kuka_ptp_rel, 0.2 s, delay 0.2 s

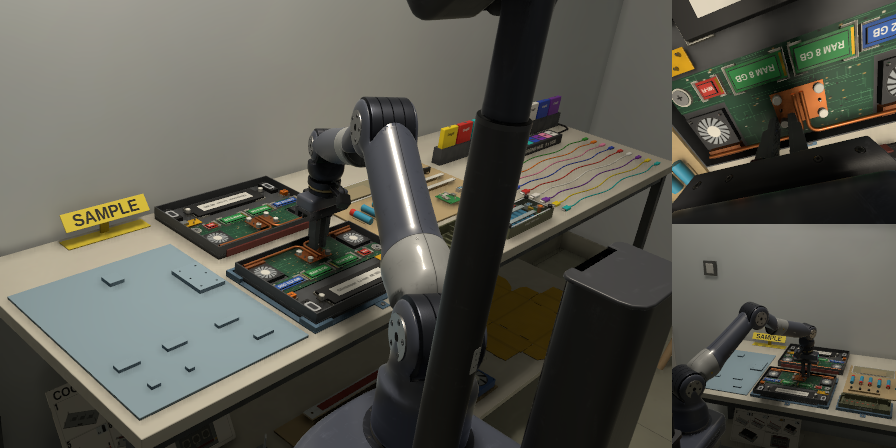R joints 31 64 47 0 69 -31, 593 -316 39, 0 0 -100, -1 100 0, 14. Torso joints 492. Base. Camera -409 768 809, 59 -67 -44, -71 -70 10

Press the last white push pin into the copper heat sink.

PTP_REL {A1 0.11, A2 -3.37, A3 0.53, A4 0.00, A5 2.83, A6 -0.10}
